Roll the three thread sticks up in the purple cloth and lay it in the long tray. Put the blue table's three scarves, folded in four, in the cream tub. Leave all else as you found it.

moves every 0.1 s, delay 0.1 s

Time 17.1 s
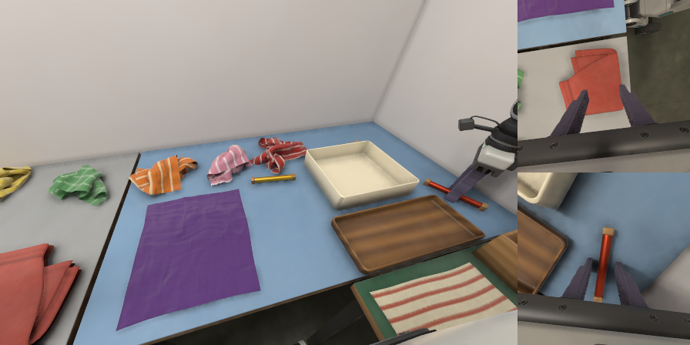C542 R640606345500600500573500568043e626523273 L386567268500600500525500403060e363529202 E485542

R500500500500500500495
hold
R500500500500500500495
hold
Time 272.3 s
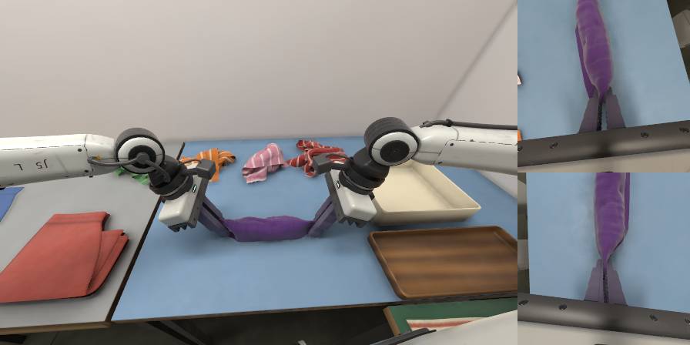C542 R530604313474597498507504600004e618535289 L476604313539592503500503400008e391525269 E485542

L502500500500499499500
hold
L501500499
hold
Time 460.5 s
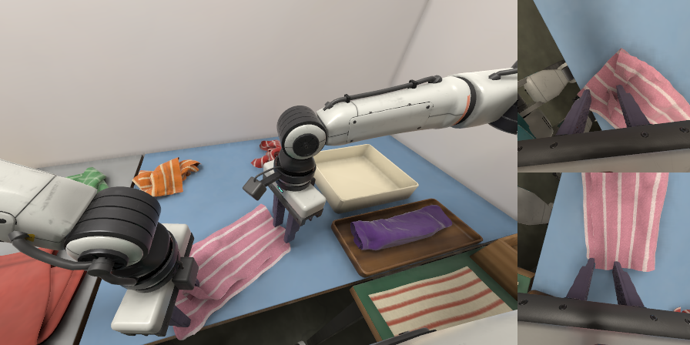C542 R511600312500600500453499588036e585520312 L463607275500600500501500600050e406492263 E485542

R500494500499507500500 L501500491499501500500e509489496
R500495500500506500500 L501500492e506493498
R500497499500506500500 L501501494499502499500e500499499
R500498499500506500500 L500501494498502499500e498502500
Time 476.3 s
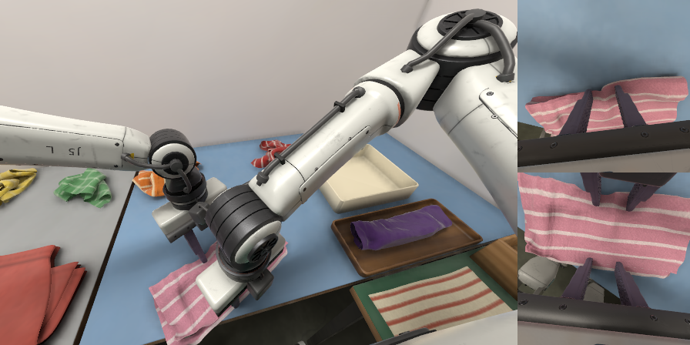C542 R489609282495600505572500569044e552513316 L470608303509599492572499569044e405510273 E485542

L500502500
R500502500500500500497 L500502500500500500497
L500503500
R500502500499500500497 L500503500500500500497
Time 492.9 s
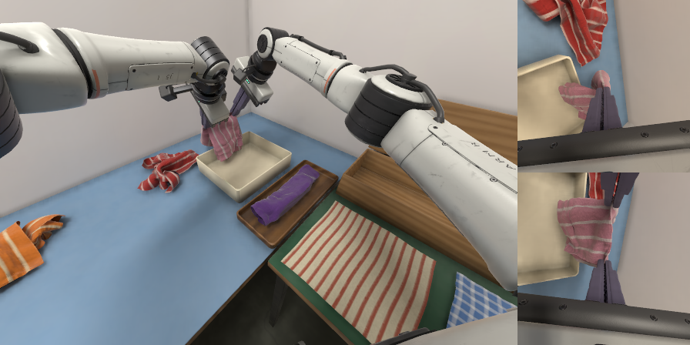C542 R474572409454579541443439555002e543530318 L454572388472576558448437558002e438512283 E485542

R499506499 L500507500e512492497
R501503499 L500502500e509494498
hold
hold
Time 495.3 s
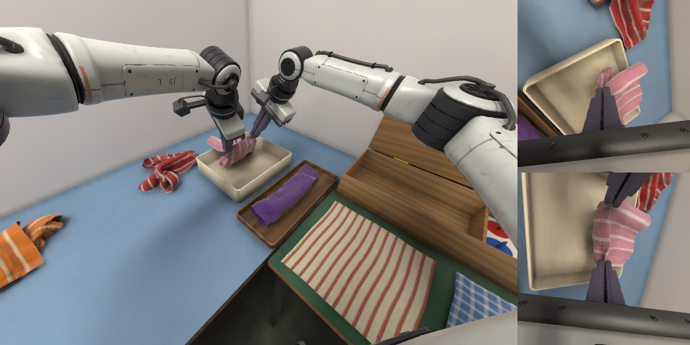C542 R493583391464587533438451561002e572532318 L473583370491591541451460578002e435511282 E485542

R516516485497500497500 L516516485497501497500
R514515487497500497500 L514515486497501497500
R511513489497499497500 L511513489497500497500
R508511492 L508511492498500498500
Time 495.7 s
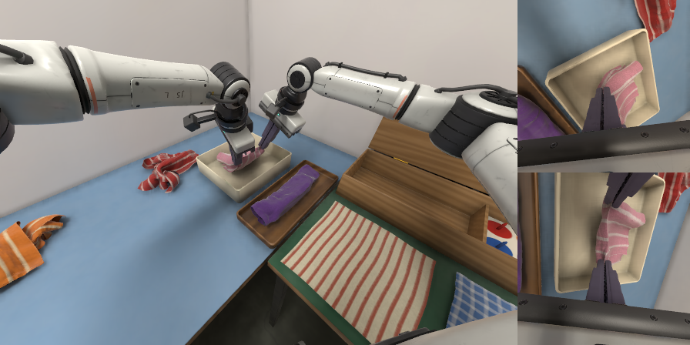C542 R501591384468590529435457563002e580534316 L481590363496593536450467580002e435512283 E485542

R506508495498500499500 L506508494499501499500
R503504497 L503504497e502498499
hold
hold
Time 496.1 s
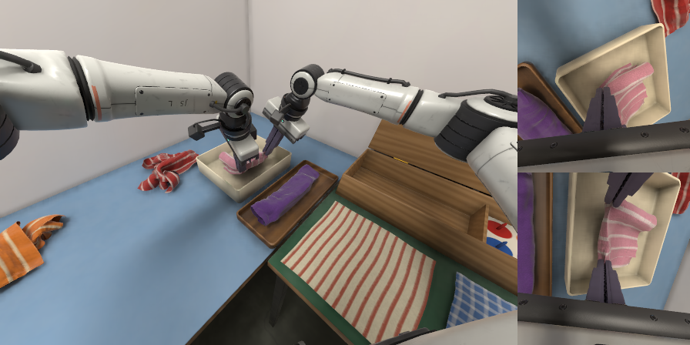C542 R503593382469591527434459564002e581535316 L483593361498594535450469581002e435512283 E485542

hold
hold
hold
R501502499500500499500 L501502499
R502505498498500497500 L502505499499500499500
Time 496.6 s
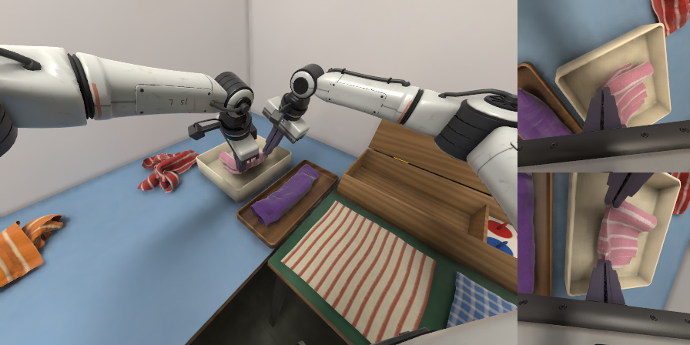C542 R503593382469591527434459564002e581535316 L483593361498594535450469581002e435512283 E485542

R503509497497500496500 L503509497499500498500e502500501
R504511496496500495500 L503511496499500498500e503498500
R505512496495500495500 L504512496499500498500e503499500
R504512496495500495500 L504512497498500498500
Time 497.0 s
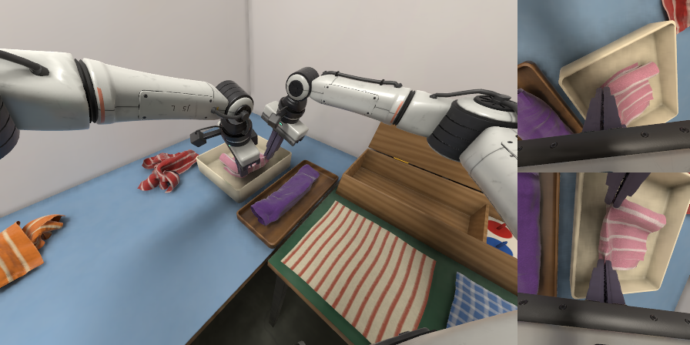C542 R504597380475594522432467565002e578535316 L484597359500594533449471581002e436512283 E485542

R504510497496500496500 L503510497
R503507497498500497500 L502507498499500499500
hold
R500501500 L501501500
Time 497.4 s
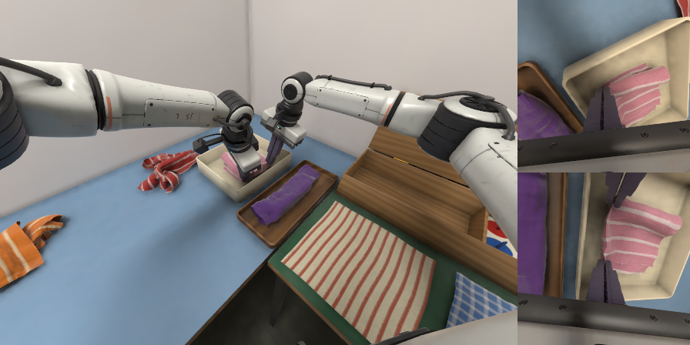C542 R506601379480596518430474567002e575536317 L485601358502595531449474582002e437514284 E485542

hold
hold
hold
R500500500500500500518 L500500500500500500518
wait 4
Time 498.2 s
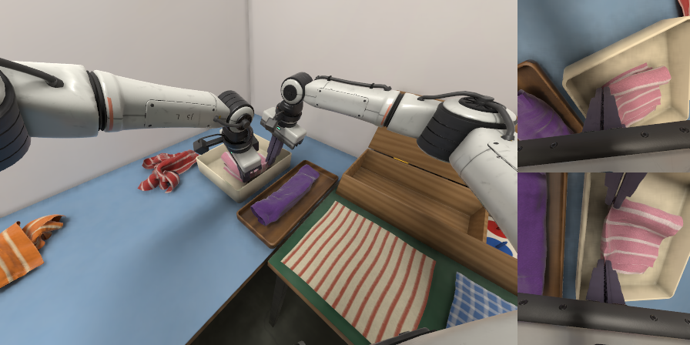C542 R506602379480596518430474567012e575536317 L485601358502595532449474582016e437514284 E485542

hold
hold
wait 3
R500495501499500500500 L499495499500501500500
R501489502 L497489499500502500500
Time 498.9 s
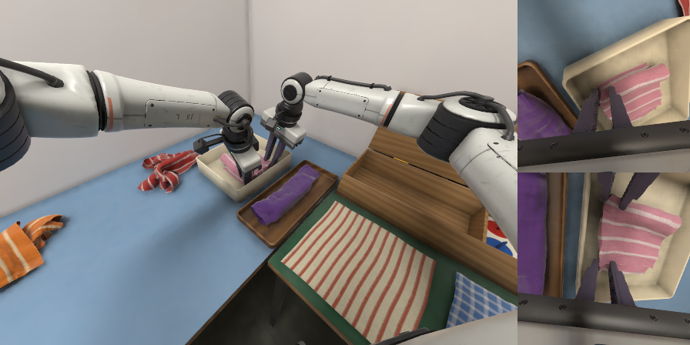C542 R506602379480596518430474567020e575536317 L485601358502595531449474582020e437514284 E485542

R502483502499500499500 L496483498500503500500
R502479503498500498500 L495479498499505501500
R502477504498500498500e490484501 L494476498499505501500
R503477504498500498500e491485500 L495477498499504500500
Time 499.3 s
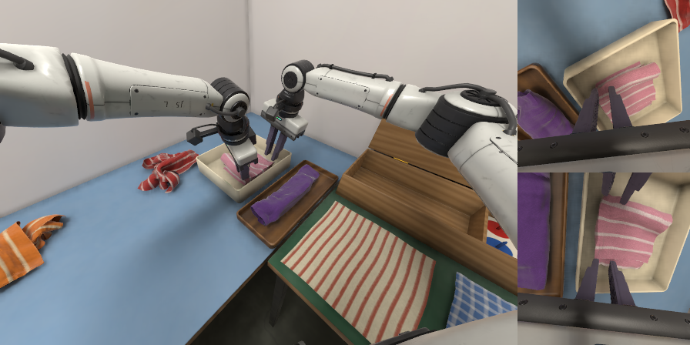C542 R506593380482597515430477567020e572531318 L484593357503595531454474585020e433509282 E485542

R503481503 L496482498499504500500
R501488502499500499500 L497488499
R500494501 L499494500500501500500
hold
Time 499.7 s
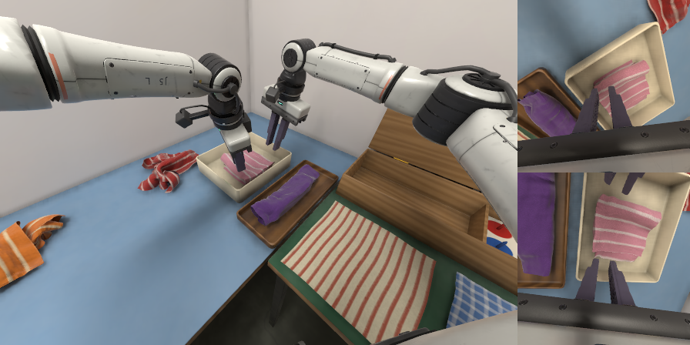C542 R507586381484598513429479568020e569528318 L482586357504595530458475587020e431507281 E485542

L500500500
hold
L499500501500500500536
L498501503499499499500
L497503506498499498500
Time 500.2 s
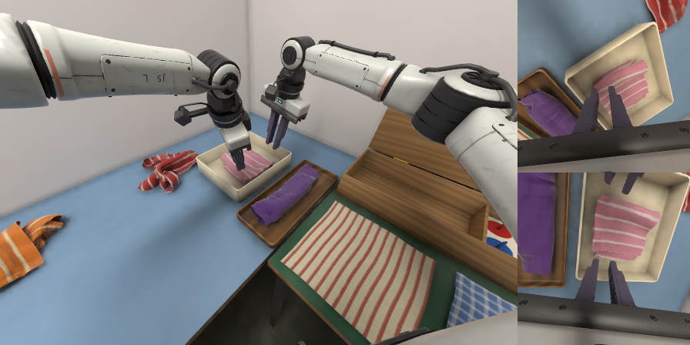C542 R507586381484598513429479568020e569528318 L482586357504595530458475587020e431507281 E485542

L496505510498498496500
L495506513498497494500
L493507516497497493500
L492508518496496493500
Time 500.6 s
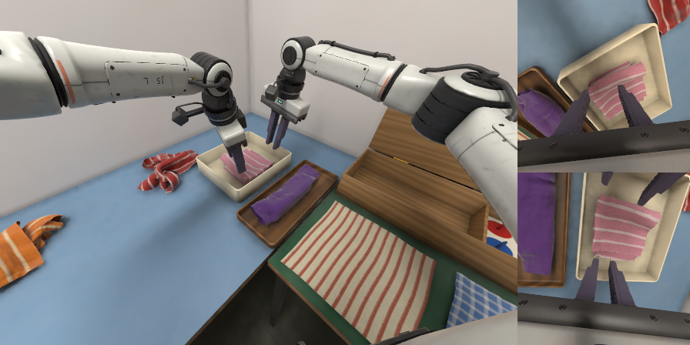C542 R507586381484598513429479568020e569528318 L480588361509596527454480587056e430512282 E485542

L492508519496496492500
L492508519497496492500
L492509519497496493500
L492510517497496494500
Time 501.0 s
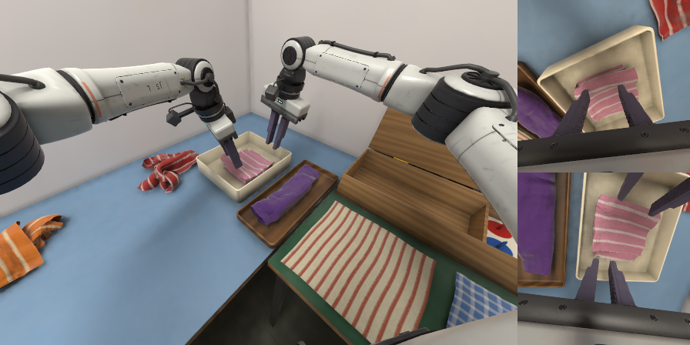C542 R507586381484598513429479568020e569528318 L476591369520596522447491585056e433522286 E485542

L495515511498497495500
L495520506
R500500500 L497521503500499499500
L499520502
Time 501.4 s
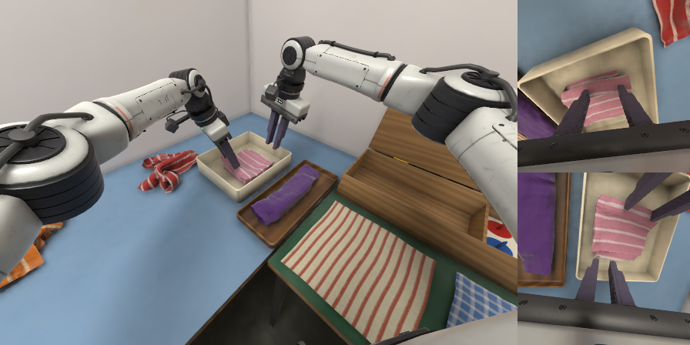C542 R507586381484598513429479568020e569528318 L473599374526595519444499583056e442534287 E485542

L499516501
L499511500
hold
hold
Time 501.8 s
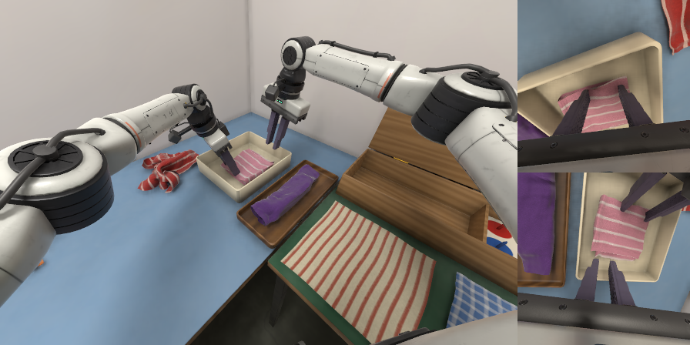C542 R507586381484598513429479568020e569528318 L473605374526595519443499582056e442537287 E485542

L500501500
hold
hold
hold
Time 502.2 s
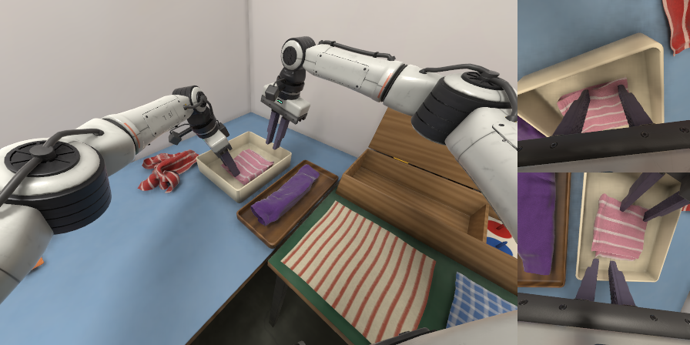C542 R507586382484598513429479568020e569528318 L473605374526595519443499582056e441537287 E485542

L500502501
L501503501
hold
L501503501
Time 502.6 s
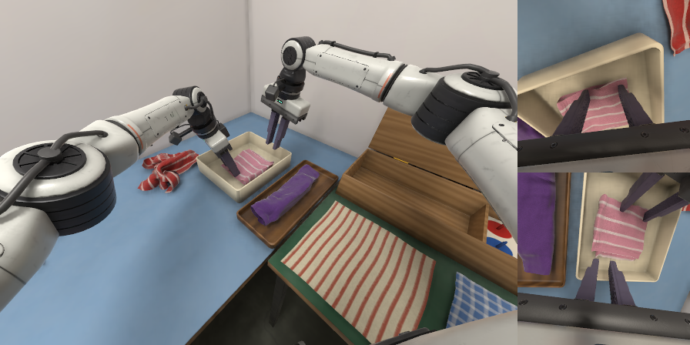C542 R507586382484598513429479568020e569528318 L473606374526595519443499582056e442537287 E485542

hold
L501503500
hold
hold
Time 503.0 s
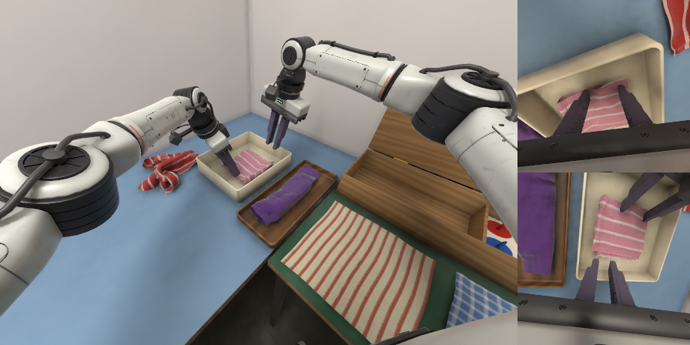C542 R507586382484598513429479568020e569528318 L473606374526595519443499582056e443538288 E485542

L501497499
L501489498
L499479496501500500500
L499471493
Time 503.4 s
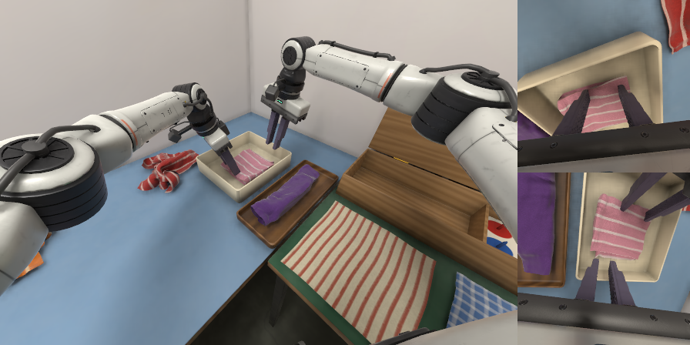C542 R507586381484598513429479568020e569528318 L473603374526595520443498582056e440535287 E485542

L498469491
L499471490
L499477491
L499484493
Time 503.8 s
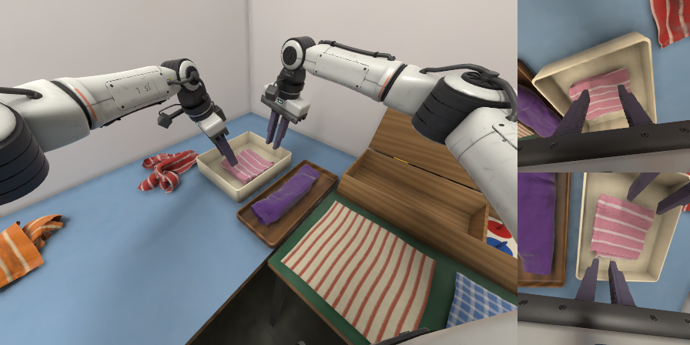C542 R507586381484598513429479568020e569528318 L473590370526594521443497582056e430524286 E485542

L500492497
hold
hold
hold
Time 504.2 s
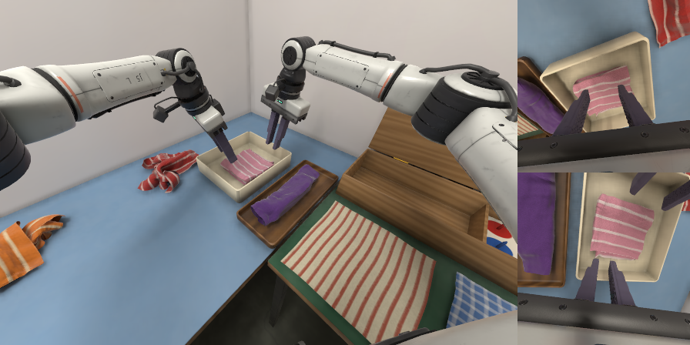C542 R507586381484598513429479568020e569528318 L473586369526594520443498582056e428521285 E485542

B500500501
B500500507
B500500519
R499500500 L498500500 B500500533
R498500500 B500500546
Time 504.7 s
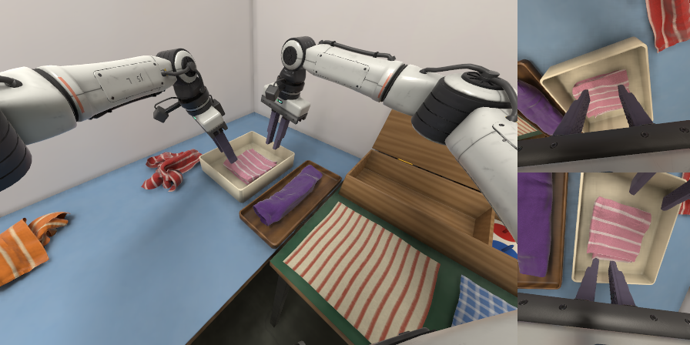C542 R507586382484598513429479568020e567528319 L473587369526595520443498582056e427521284 E485542

B500500556
R499500500 L499500499 B500500564
B500500569
L499500500 B500500571
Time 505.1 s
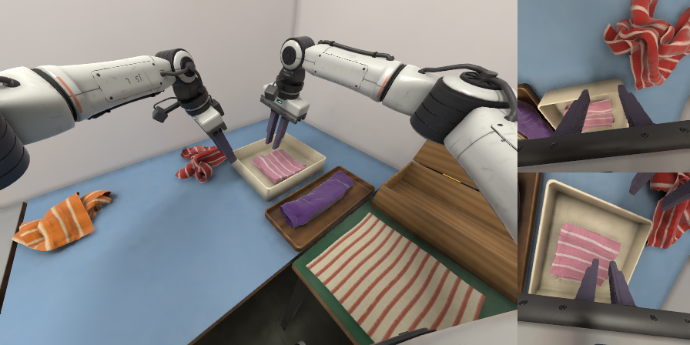C542 R507586382484598513429479568020e565528320 L472587368526594520443498582056e425521283 E485542

R500500500 B500500571
B500500568
B500500562
L501500500500500500500 B500500554
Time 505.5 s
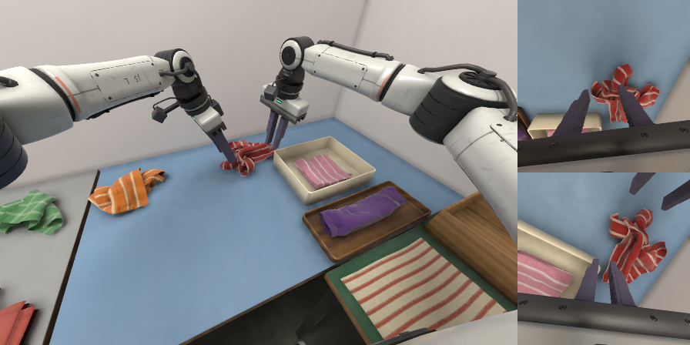C542 R507586381484598513429480568020e566528320 L472587368526594520443498582056e426521283 E485542

B500500543
R501500500 B500500531
B500500518
R502500500 L501500500
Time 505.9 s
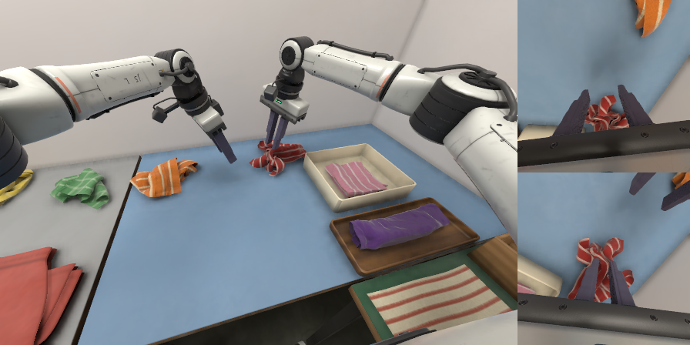C542 R507586381484598513429480568020e568528318 L472587369526594520443498582056e427521284 E485542

R502500500 L502500500
hold
hold
hold
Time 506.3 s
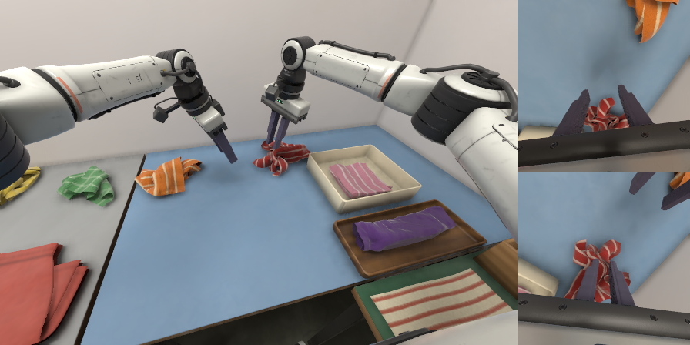C542 R507586382484598513429479568020e569528318 L473587368526594520443498582056e428521285 E485542

hold
R501500500500501500518 L501500500501502500470
R502500500 L502500499502505501500
R503499500500502500500 L502500498503508501500
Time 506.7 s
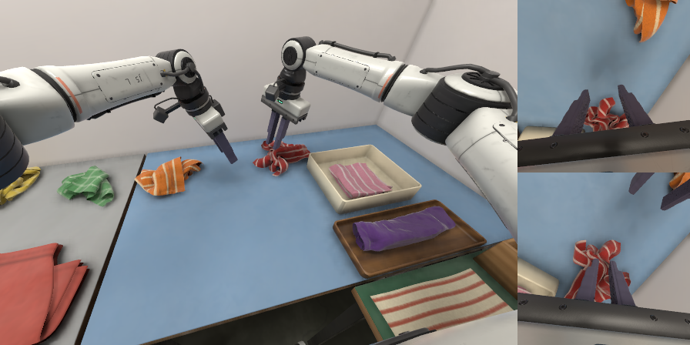C542 R508586381484598513430479568020e569528318 L473587368526594521445497584056e428521285 E485542

R503498501500503500500 L503499498503510501500
R504498501500503500500 L504499498504513502500
R505499500500503501500 L505500498505515502500
R505499500501503501500 L505499497505515502500
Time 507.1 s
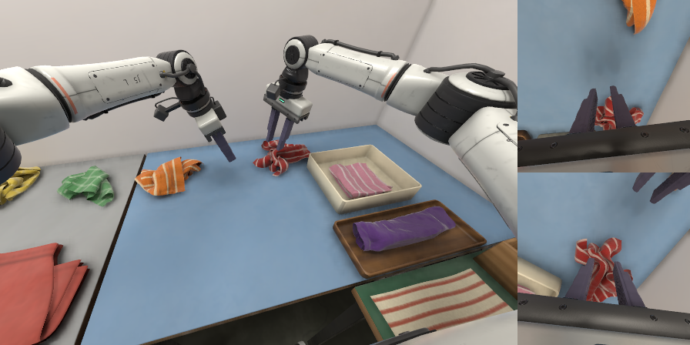C542 R509585382484598514433479572038e571528318 L475586367528594521464490593026e426521284 E485542

R505499501501504500500 L504500497505514502500
R505499501500504500500 L504500497505515502500
R505499501500503500500 L505500497505515502500
R505498500500503501500 L506499497505515502500
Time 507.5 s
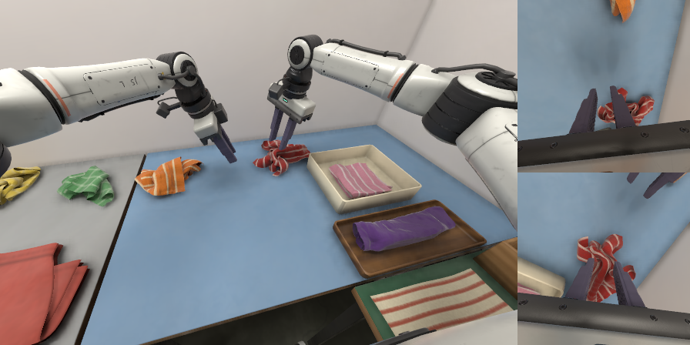C542 R512585382485598516437478575038e573528317 L477586366530593522486481597026e424521284 E485542

R506498500500504501500 L505499497505515502500
R505498501500504500500 L504500497505514502500
R505499501500503500500 L504500497505514502500
R505499500500503500500 L505500497505515502500
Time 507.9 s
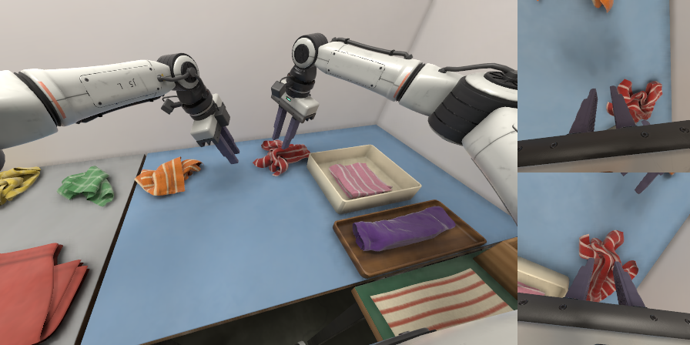C542 R514584382485597517441478578038e575528317 L479586365531592523506474596026e422521284 E485542

R505499500500504501500 L505500498505515503500
R505498501500504501500 L505500497506514503500
R505499500500503501500 L505500497506514502500
R505499500500502501500 L504500498507514502500
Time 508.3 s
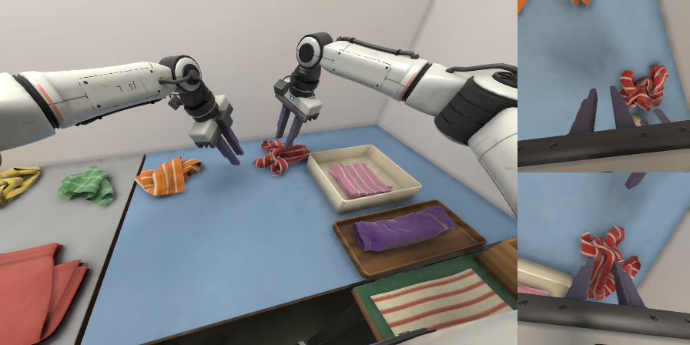C542 R516583382485597517446477581038e577528316 L481586364533592523529467590026e421521283 E485542

R506499500500502501500 L505502497509513503500
R506499500500503501500 L505501497510512503500
R505499500500503501500 L505501498509512502500
R504499500500502501500 L505501498509512502500
